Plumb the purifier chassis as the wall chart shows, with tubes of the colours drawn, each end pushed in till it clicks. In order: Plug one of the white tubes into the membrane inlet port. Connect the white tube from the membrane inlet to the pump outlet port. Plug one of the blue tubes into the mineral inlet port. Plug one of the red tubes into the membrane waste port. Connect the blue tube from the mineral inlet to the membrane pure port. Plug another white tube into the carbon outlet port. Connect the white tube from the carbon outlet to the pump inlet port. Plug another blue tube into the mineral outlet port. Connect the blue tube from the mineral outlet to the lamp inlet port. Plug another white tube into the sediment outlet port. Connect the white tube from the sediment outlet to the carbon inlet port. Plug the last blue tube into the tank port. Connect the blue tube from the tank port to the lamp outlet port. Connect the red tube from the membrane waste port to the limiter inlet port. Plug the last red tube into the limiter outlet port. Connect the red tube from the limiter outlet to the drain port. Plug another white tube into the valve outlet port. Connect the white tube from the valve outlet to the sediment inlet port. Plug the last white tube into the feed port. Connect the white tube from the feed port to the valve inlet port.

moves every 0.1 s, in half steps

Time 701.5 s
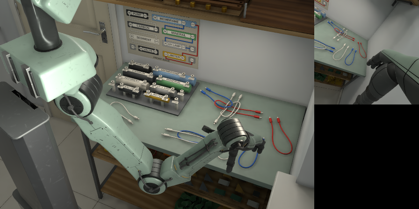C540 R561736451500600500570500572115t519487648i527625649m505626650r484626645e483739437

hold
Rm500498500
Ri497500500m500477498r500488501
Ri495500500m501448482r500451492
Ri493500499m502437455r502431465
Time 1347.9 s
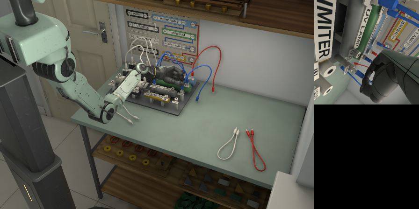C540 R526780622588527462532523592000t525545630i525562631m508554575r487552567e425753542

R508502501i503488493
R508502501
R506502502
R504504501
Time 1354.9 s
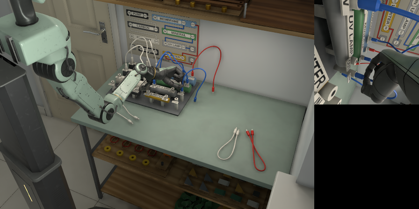C540 R525783620580544458546502589000t523546630i528563631m508553582r487550572e424753542

Rt500489500i497515499m500500507r500499507
R496504501t499487500i495516500m500500507r500499506
Rt499489500i497511500
Rt500496500i499503500
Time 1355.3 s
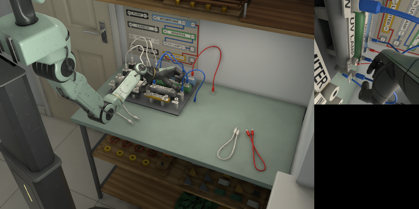C540 R524783620579544458546502589014t522533629i523580630m508552590r487548580e424753542

hold
Rt500501500
hold
hold
R495496502
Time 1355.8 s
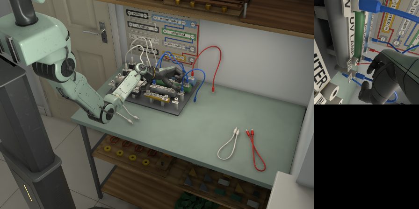C540 R524783620579544458546502589014t522533629i523579630m508552590r487548580e424753542

R490492503
R486490504
R484486505499502502500
R478478501500500506500
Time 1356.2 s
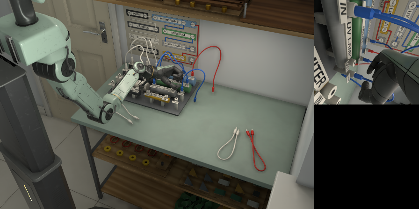C540 R521781621579545458546503589013t522533629i523579630m508552590r487548580e423753542

R474468495500500513500
R473462480502498518500
R476454466503494522500
R483452452504490527500
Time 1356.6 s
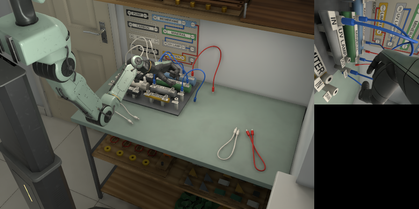C540 R515773618574555461543507590013t522533629i523579630m508552590r487548580e422755538

R489450446505486529500
R494452439505480527500
R496452437507476523500
R497456434508474520500
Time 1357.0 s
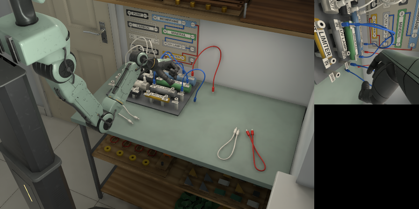C540 R513763606567570475527509596013t522533629i523579630m508552590r487548580e424757530

R499456434509472516500
R501458437511470512500
R502458437512468508500
R502458437513466505500
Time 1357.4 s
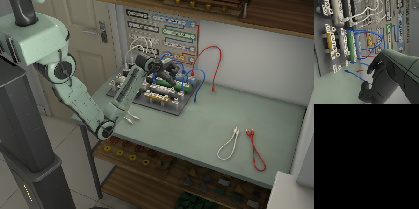C540 R512754593564577497503502600013t522533629i523579630m508552590r487548580e426759522

R502458437513466500500
R503458436513468494500
R502462437514470490500
R502468439513472487500
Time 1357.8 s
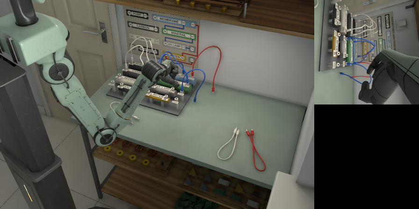C540 R512745580565573521477492597013t522533629i523579630m508552590r487548580e428760514

R502472444512474485500
R504480453510478484500
R502490463507484486500
R503506472503492492500
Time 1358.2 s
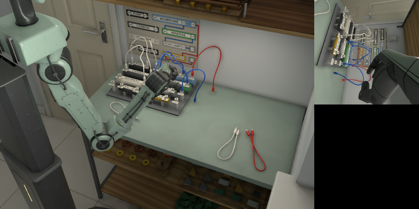C540 R512739571568562538460489591013t522533629i523579630m508552590r487548580e427761508

R503516480501498498500
R501512490
hold
hold
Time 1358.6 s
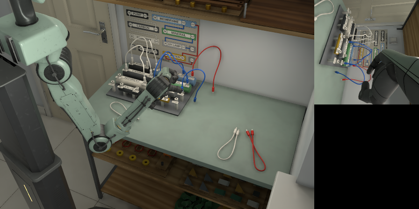C540 R513742568568562539458489590013t522533629i523579630m508552590r487548580e425761507

B499500498
B496500493
B493500484
R499500497 B489500475
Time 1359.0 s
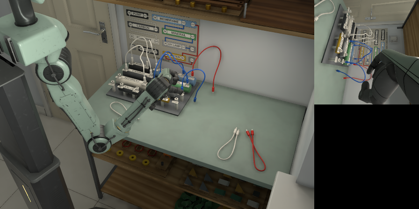C540 R513742564569562537461489591013t522533629i523579630m508552590r487548580e424761505

R499500496 B484500467
B481501460
B478501453
B475501449
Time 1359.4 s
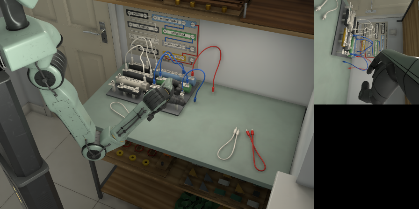C540 R516742543573562529472489595013t522533629i523579630m508552590r487548580e420761495

R501500498 B472501444
B471502439
B470502436
B469502436
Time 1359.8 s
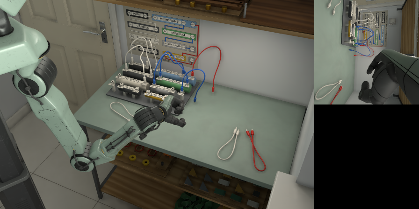C540 R515742509577562515490489599013t522533629i523579630m508552590r487548580e412761480

B468502436
B468502435
B469502437
B471502440
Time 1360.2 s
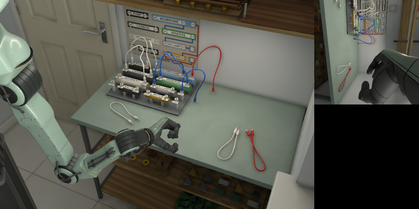C540 R506742475579562499510489599013t522533629i523579630m508552590r487548580e399761466

B473502443
R501500503 B475501448
B477501455
B480501459
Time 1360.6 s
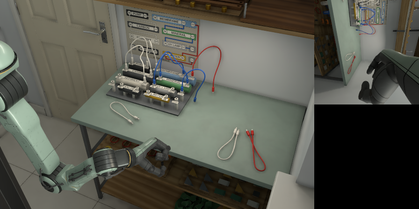C540 R494742449577562487525489596013t522533629i523579630m508552590r487548580e388761457

B484501466
B488501474
R503502503 B491501482
B495500491
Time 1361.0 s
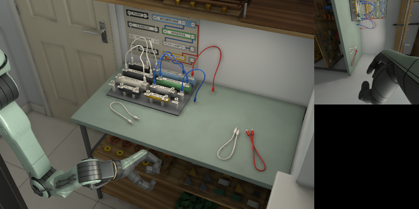C540 R486742436576562480533489594013t522533629i523579630m508552590r487548580e381761453

R501500503 B501500498
B510500499
B520500499
B529500498
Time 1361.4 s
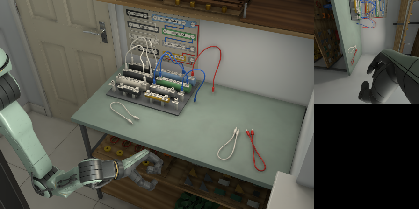C540 R490741436576562480534489594013t522533629i523579630m508552590r487548580e385761454

B537500498
B545500498
B551500498
B556500498
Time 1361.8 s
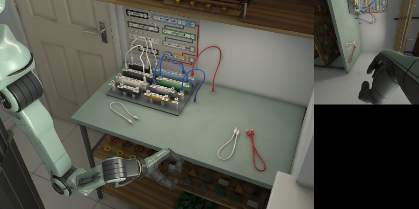C540 R509741437576562480534489593013t522533629i523579630m508552590r487548580e404761454

B558500499
B559500499
B558500499
B556500500
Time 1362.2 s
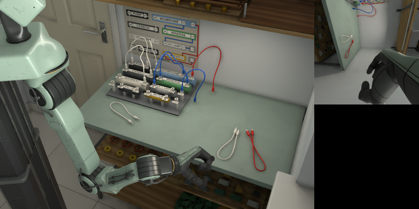C540 R535742438576562479534489593013t522533629i523579630m508552590r487548580e429761456

B551500500
B545500500
B537500500
B529500500
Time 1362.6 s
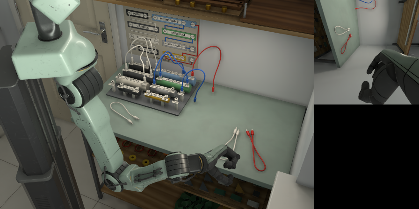C540 R556742439576562479534489593013t522533629i523579630m508552590r487548580e450761457

B519500500
B510500500
B503500503
B500500508
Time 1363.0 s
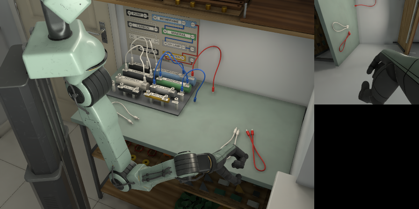C540 R561742439576562479534489593013t522533629i523579630m508552590r487548580e455761457

B500500515
B501500523
R503502503 B502500529
B502500534
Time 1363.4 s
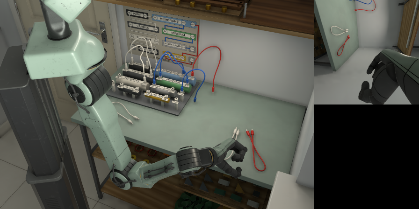C540 R563742448577562484528489595013t522533629i523579630m508552590r487548580e456761459

B502500540
B502500545
B503500550
B504500554
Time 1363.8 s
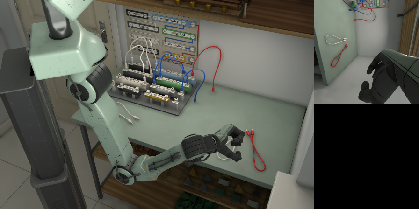C540 R565742468578562495515489598013t522533629i523579630m508552590r487548580e458761465

R501500503 B504500558
B504500561
B504500564
B504500566
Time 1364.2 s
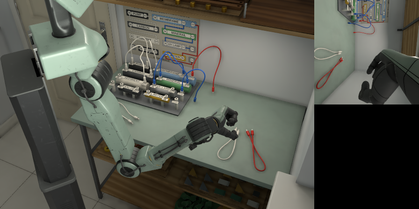C540 R564742497578562509497489599013t522533629i523579630m508552590r487548580e460761473

R500500500500498500500 B504500568
B504501568
R500500500 B504501568
B504501567
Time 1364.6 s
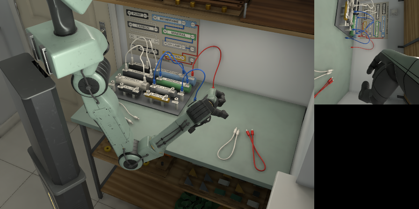C540 R557742527574562526475489596013t522533629i523579630m508552590r487548580e460761483

B504501566
B504501564
B504501561
B504500558
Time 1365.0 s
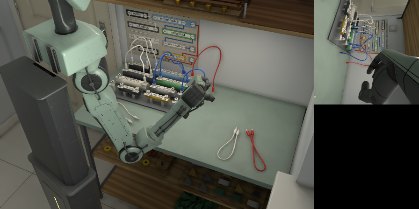C540 R545742554568562540457489590013t522533629i523579630m508552590r487548580e458761492

B503500554
B503500550
B503500545
B503500540
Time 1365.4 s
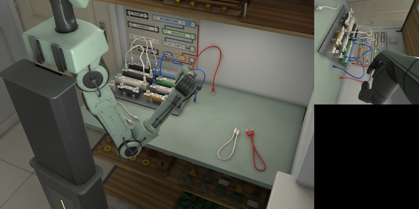C540 R531742574561562550444489582013t522533629i523579630m508552590r487548580e456761498

B502500534
R501500498 B501500528
B501500521
R501498498 B501500515
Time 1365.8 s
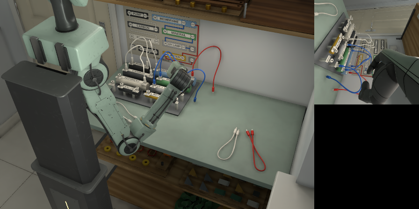C540 R522742583556562555437489577013t522533629i523579630m508552590r487548580e454761502

R503500499500502500500 B501500508
hold
hold
hold
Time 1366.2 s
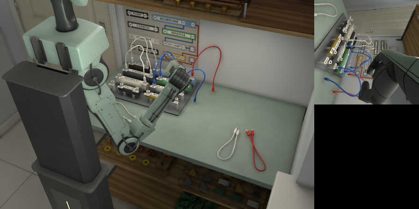C540 R521742585556562555436489576013t522533629i523579630m508552590r487548580e453761502

hold
R500506500e500506500
R500518500e500518500
R500530500e500530500
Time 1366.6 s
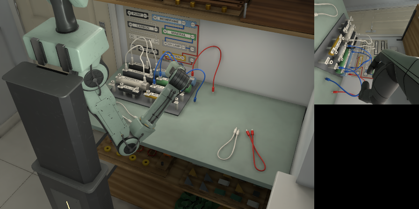C540 R521744585556562555436489576013t522533629i523579630m508552590r487548580e453763502

R500540500e498538499
R500550500e494542498
R500550500e494544498
R500544500e498542499
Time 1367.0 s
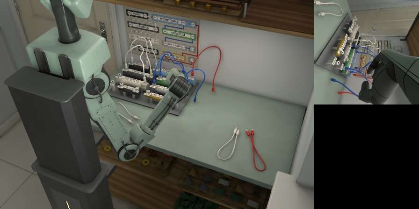C540 R521754585556562555436489576013t522533629i523579630m508552590r487548580e452772502

R500540500e500540500
R497540501e500540500
R497540501e500540500
R500540500e500540500
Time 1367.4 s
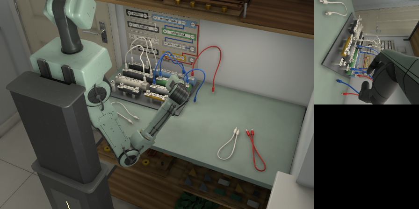C540 R521763585556562555436489576013t522533629i523579630m508552590r487548580e452781502

R500538500e502540501
R500540500e502540501
R500540500e500540500
R500540500e500540500
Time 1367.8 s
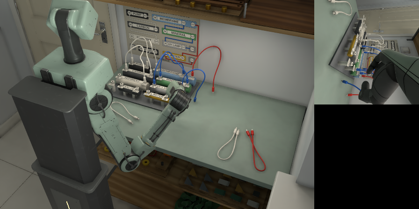C540 R521772585556562555436489576013t522533629i523579630m508552590r487548580e452790502

R500538500e502540501
R500534500e506540502
R500524500e509536505
hold
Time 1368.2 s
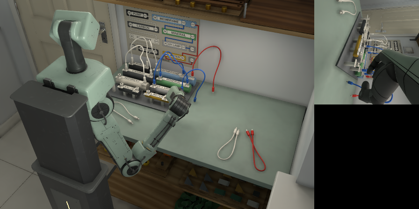C540 R521779585556562555436489576013t522533629i523579630m508552590r487548580e453798502

hold
R500500500
hold
hold
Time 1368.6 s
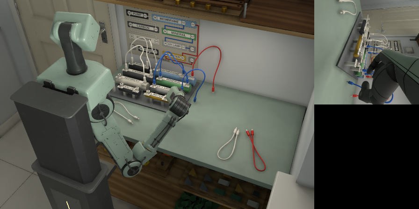C540 R521779585556562555436489576013t522533629i523579630m508552590r487548580e453799502

R506500513
R514496528
R520488541
R522480548
